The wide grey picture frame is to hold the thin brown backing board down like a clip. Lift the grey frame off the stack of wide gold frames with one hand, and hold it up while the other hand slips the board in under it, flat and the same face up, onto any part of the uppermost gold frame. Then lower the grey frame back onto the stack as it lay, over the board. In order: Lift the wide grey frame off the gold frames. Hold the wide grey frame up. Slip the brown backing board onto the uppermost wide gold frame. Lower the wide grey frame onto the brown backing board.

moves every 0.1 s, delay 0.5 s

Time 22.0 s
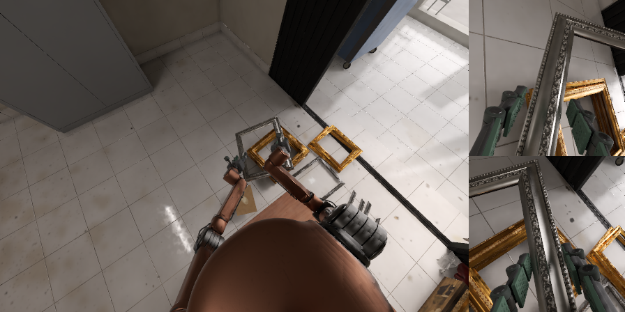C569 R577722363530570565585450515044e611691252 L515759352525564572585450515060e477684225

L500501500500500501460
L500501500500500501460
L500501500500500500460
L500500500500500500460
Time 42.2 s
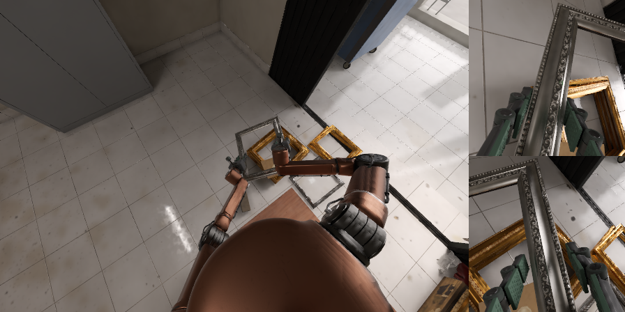C569 R577724364529571564586451515052e639648296 L516762352525565572585450515044e482682228

hold
hold
hold
hold
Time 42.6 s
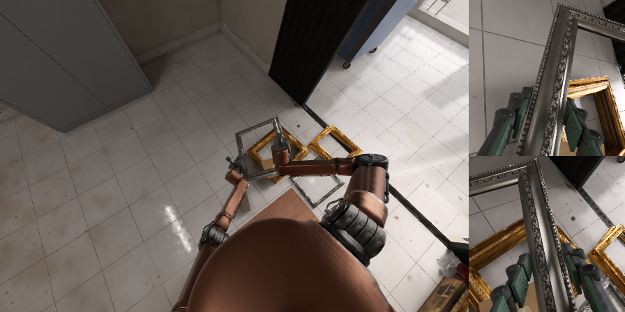C569 R577724364529571564586451515044e639648296 L516762352525565572585450515044e482682228

L501500500501500499526
hold
hold
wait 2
L500501500
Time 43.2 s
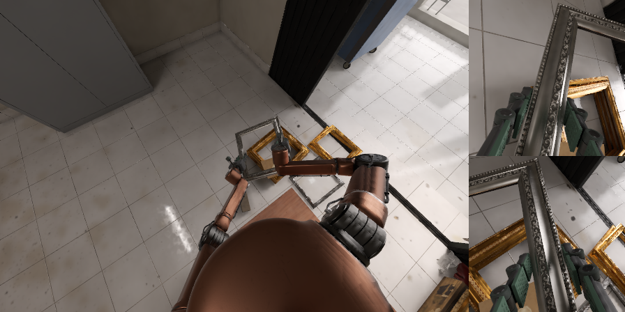C569 R577724364529571564586451515044e639648296 L516762352525565572585450515044e482681228

L498498499
L491484496500499500500
R501500500 L483468491
R506504498501506502500 L480455484500500500500e448520470
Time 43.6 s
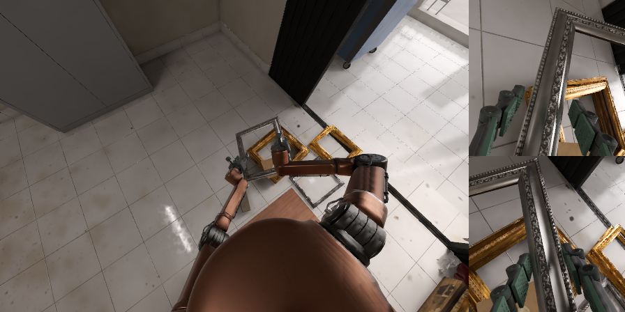C569 R577724364530570564585450515044e638649296 L516762352526564572585449515070e482682227

R513509497501513501500 L479449480
R519514495500519501500 L481447477
R521516495500521501500 L482448477
R522516494500522502500 L488461483
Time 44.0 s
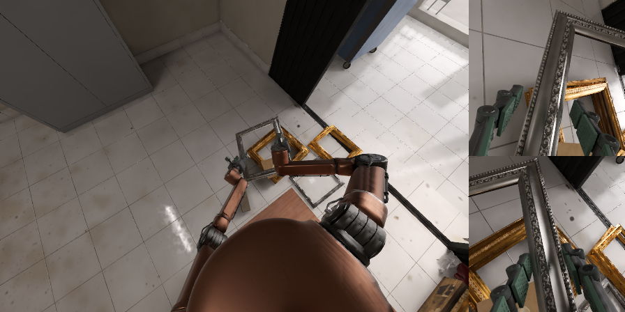C569 R577724364530570564585450515044e638648296 L515759352525564572585449515070e480683226

R522516494500522502500 L493478490500500501500
R522516495500522502500 L498493497
R522517495500522501500
R522516494500522501500
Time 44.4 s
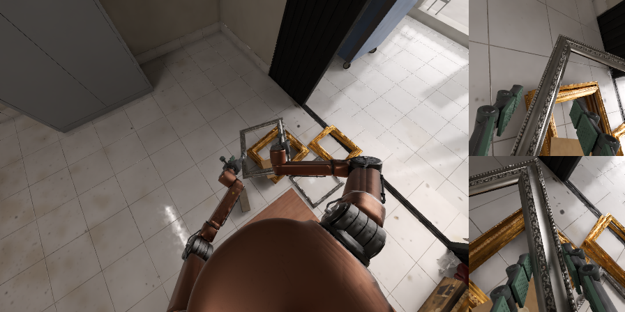C569 R582727363540570560586449502044e636652295 L508743346525564572585449515070e464688216

R521515494500521501500
R521515495501521501500
R521516495501521501500
R522516494501521501500
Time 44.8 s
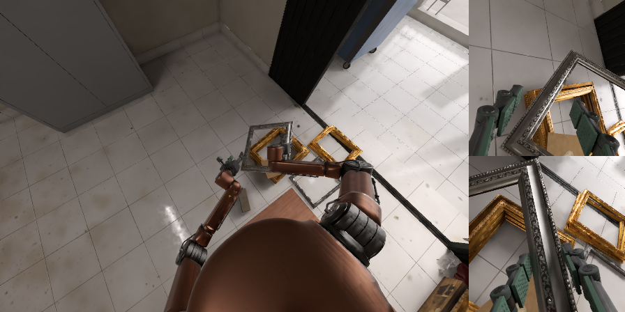C569 R589732361553570547584450479044e632660294 L505735342525565572585450515070e458690212

R521516494501521502500
R521517494501521502500
R521518495501521501500e486514496
R517524494502516502500
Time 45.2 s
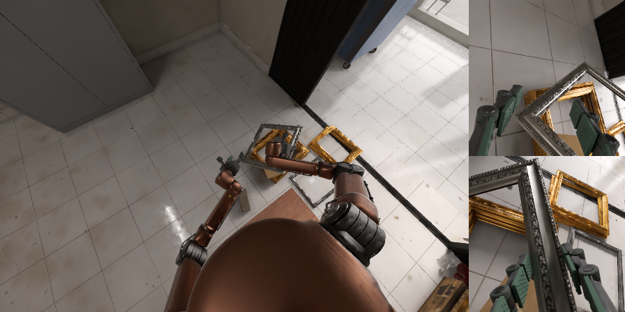C569 R596737360564570532576449459044e627665293 L505735342525564572585450515070e458690212

R512530494504510503500
R511537490507504506500
R513543486511501509500
R515550483514499512500
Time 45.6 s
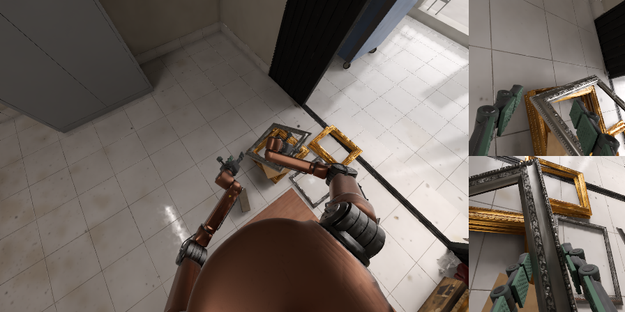C569 R604743358570570515563449441044e622670292 L505735342525564572585450515070e458690212

R515556482516499514500
R514558483517499515500
R512559484517500515500
R509553488516500514500
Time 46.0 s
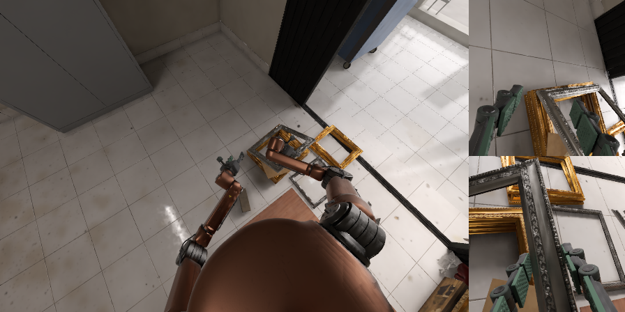C569 R608752355569572509556454432044e619674289 L505735342525564572585450515070e458690212

R506546491514500512500
R504537494511499510500
R502530496509499508500
R501519498
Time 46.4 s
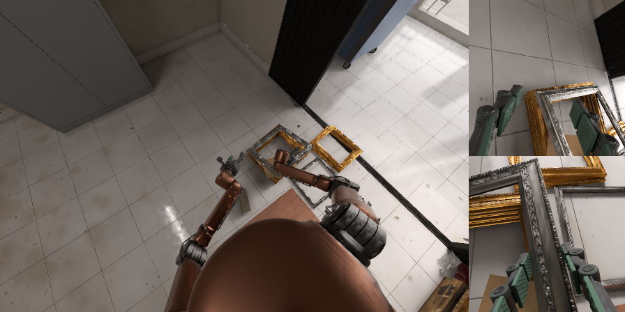C569 R613771350558578522562475426044e625676278 L505735342525564572585450515070e458690212

hold
hold
R500502500501500501500
hold
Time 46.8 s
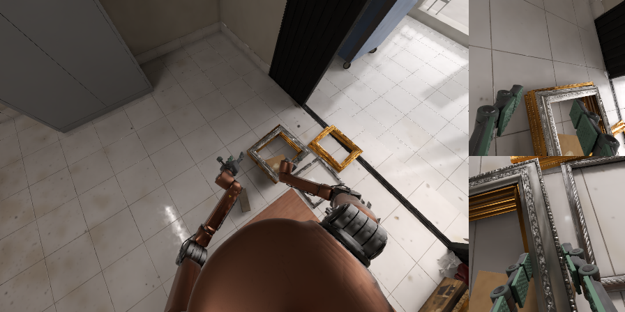C569 R615786347548581534564495423044e626679269 L505735342525564572585450515070e458690212

hold
hold
R500502500501500501518
hold
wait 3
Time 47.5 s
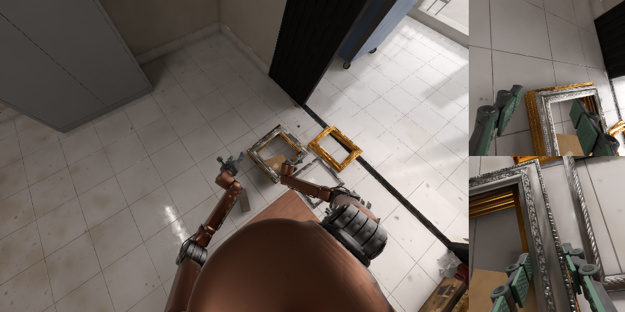C569 R616789347545581537564499423044e626680267 L505735342525564572585450515070e458690212

hold
R500495499500500500528
R498482498
R496467496
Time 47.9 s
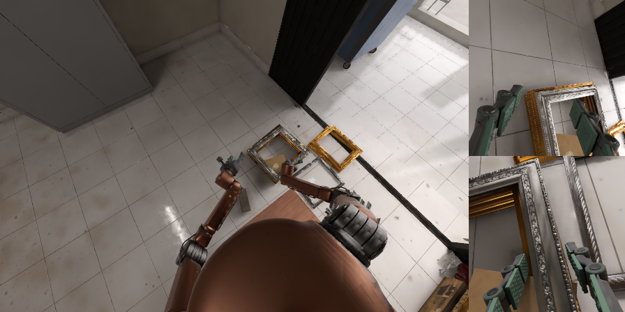C569 R615789347545581537564500423059e626680267 L505735342525564572585450515070e458690212

R491456493
R488451490
R484450487
R484449487
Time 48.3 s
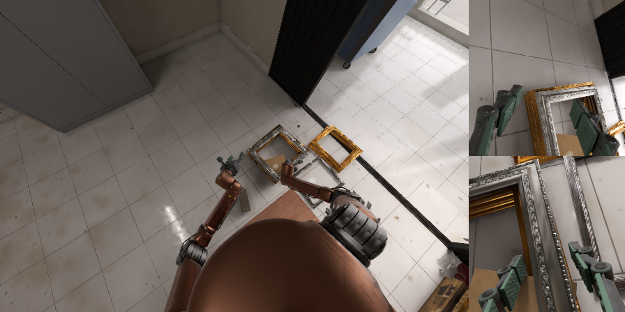C569 R615788346545581537564500423066e626679267 L505735342525564572585450515070e458690212

R483448486
R486455488
R491472492
hold
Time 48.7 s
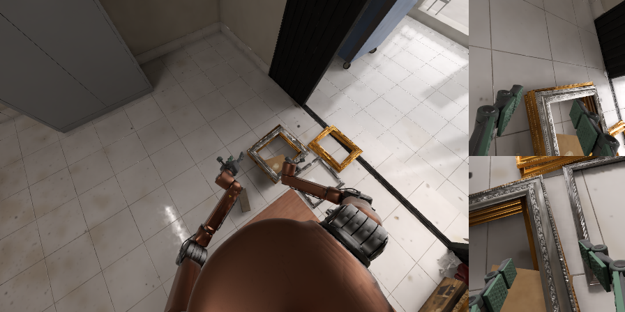C569 R612774344545581538564500423090e634675265 L505735342525564572585450515070e458690212

R499498499
hold
hold
hold
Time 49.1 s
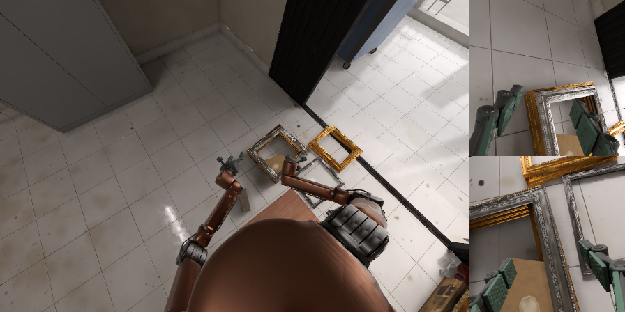C569 R607757340545581538564500423090e640670262 L505735342525564572585450515070e458690212

hold
hold
hold
hold
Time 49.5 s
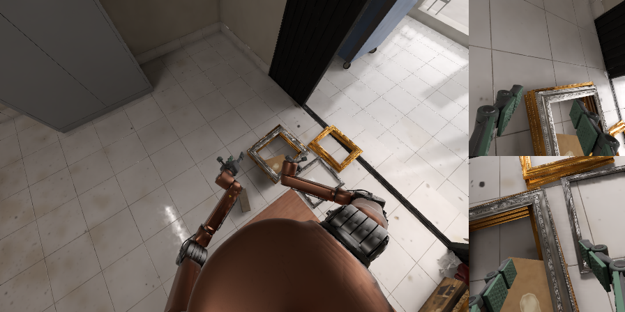C569 R607755339545581537564500423090e641669262 L505735342525564572585450515070e458690212

hold
hold
hold
hold
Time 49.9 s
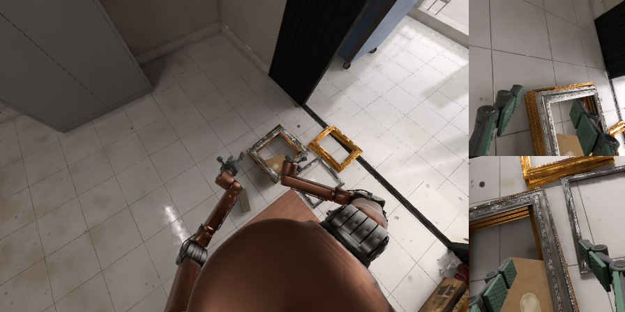C569 R606755339545581537564500423090e640669262 L505735342525564572585450515070e458690212

hold
hold
hold
hold
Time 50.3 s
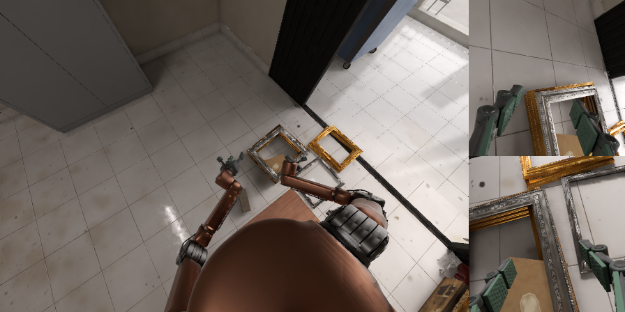C569 R606755339545581537564500423090e640669262 L505735342525564572585450515070e458690212

done
